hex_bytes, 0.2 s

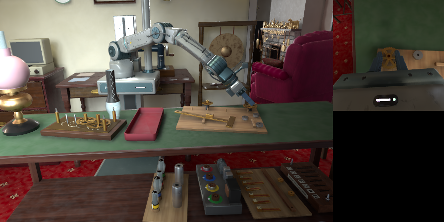R 364 343 1064, 69 72 -3, -5 0 -100, 30. Base. Camera 398, -1 33 94, 100 3 0

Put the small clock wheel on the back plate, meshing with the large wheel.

7FF8027FF8008007F6F11800800800
